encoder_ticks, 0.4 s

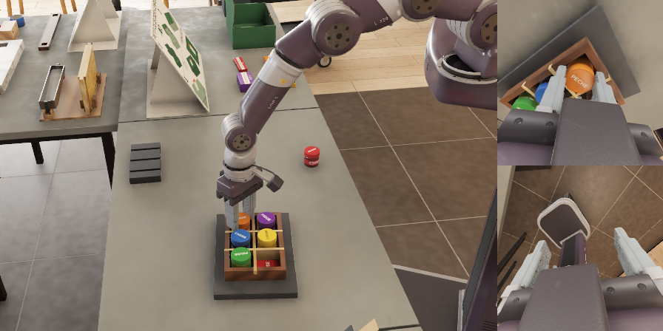R joints 36 4 32 129 -1 16 -13, 252 -328 1082, -1 0 -100, -38 -92 0, 94. L joints 29 66 32 49 0 33 -54, 478 418 864, 0 0 -100, -43 -91 0, 40. Torso joints 866. Base. Camera 143 1344 1707, 26 -77 -58, -95 -31 -1
2457,2090,2409,3517,2039,2227,1904,94,2375,2803,2410,2601,2048,2423,1434,40,866,0,0,2048

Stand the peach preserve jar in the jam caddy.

2456,2090,2408,3516,2039,2227,1905,94,2375,2804,2411,2601,2048,2422,1435,52,866,0,0,2048
